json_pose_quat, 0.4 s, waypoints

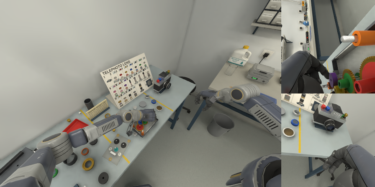R 483 -400 191, 0 0 -100, 99 17 0, 35, tips 15 21 124, 24 71 125, 6 72 125, -10 41 66, -22 39 59. L 545 -127 46, 66 -29 -69, 35 94 -6, 15, tips 15 -25 124, 15 -68 125, 6 -43 72, -10 -40 65, -22 -40 58. Base. Camera 115 -11 701, 70 -8 -71, -11 -99 0
{"right": {"position": [0.483, -0.400, 0.191], "rotation": [0.001, 0.644, 0.765, 0.001], "gripper": 0.035, "thumb": [0.015, 0.021, 0.124], "index": [0.024, 0.071, 0.125], "middle": [0.006, 0.072, 0.125], "ring": [-0.010, 0.041, 0.066], "little": [-0.022, 0.039, 0.059]}, "left": {"position": [0.545, -0.127, 0.046], "rotation": [0.380, 0.152, 0.907, -0.094], "gripper": 0.015, "thumb": [0.015, -0.025, 0.124], "index": [0.015, -0.068, 0.125], "middle": [0.006, -0.043, 0.072], "ring": [-0.010, -0.040, 0.065], "little": [-0.022, -0.040, 0.058]}, "base": [0.000, 0.000, 0.000]}

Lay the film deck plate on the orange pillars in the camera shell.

{"right": {"position": [0.482, -0.397, 0.190], "rotation": [0.000, 0.638, 0.770, 0.001], "gripper": 0.025, "thumb": [0.016, 0.030, 0.123], "index": [0.023, 0.066, 0.124], "middle": [0.006, 0.067, 0.124], "ring": [-0.010, 0.041, 0.064], "little": [-0.021, 0.039, 0.057]}, "left": {"middle": [0.006, -0.043, 0.074], "ring": [-0.010, -0.040, 0.066], "little": [-0.022, -0.039, 0.059]}, "base": [0.000, -0.001, 0.000]}
